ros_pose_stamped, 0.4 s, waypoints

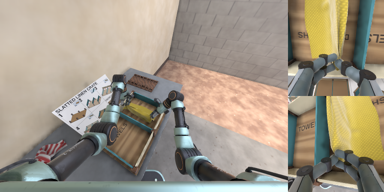R 489 -58 108, -9 57 -81, 80 -45 -41, 0, tips 0 -4 142, 12 6 145, -12 4 144. L 596 137 120, -4 -6 -100, -87 50 1, 0, tips 0 6 143, 12 -6 145, -12 -7 145. Base. Head 0 48. Camera 131 0 732, 67 0 -74, 0 -100 0
right_pose: {position: {x: 0.4888, y: -0.0584, z: 0.1084}, orientation: {x: -0.846, y: -0.438, z: -0.094, w: 0.290}}
right_gripper: {position: 0.0000}
right_thumb: {thumb_x: 0.0000, thumb_y: -0.0042, thumb_z: 0.1421}
right_index: {index_x: 0.0115, index_y: 0.0057, index_z: 0.1446}
right_middle: {middle_x: -0.0115, middle_y: 0.0041, middle_z: 0.1440}
left_pose: {position: {x: 0.5962, y: 0.1374, z: 0.1197}, orientation: {x: 0.501, y: -0.865, z: 0.014, w: 0.032}}
left_gripper: {position: 0.0000}
left_thumb: {thumb_x: 0.0000, thumb_y: 0.0058, thumb_z: 0.1428}
left_index: {index_x: 0.0115, index_y: -0.0056, index_z: 0.1446}
left_middle: {middle_x: -0.0115, middle_y: -0.0069, middle_z: 0.1446}
base: {forward: 0.0000, left: 0.0000, turn_left: 0.000}
head: {pan: -0.001, tilt: 0.838}

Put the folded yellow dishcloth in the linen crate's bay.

right_pose: {position: {x: 0.5230, y: -0.0719, z: 0.0753}, orientation: {x: -0.857, y: -0.460, z: -0.068, w: 0.223}}
right_thumb: {thumb_x: 0.0000, thumb_y: 0.0160, thumb_z: 0.1297}
right_index: {index_x: 0.0115, index_y: -0.0117, index_z: 0.1351}
right_middle: {middle_x: -0.0115, middle_y: -0.0125, middle_z: 0.1352}
left_pose: {position: {x: 0.6235, y: 0.1277, z: 0.0783}, orientation: {x: 0.501, y: -0.865, z: 0.024, w: 0.002}}
left_thumb: {thumb_x: 0.0000, thumb_y: -0.0161, thumb_z: 0.1289}
left_index: {index_x: 0.0115, index_y: 0.0122, index_z: 0.1347}
left_middle: {middle_x: -0.0115, middle_y: 0.0120, middle_z: 0.1348}
base: {forward: -0.0001, left: 0.0000, turn_left: 0.000}
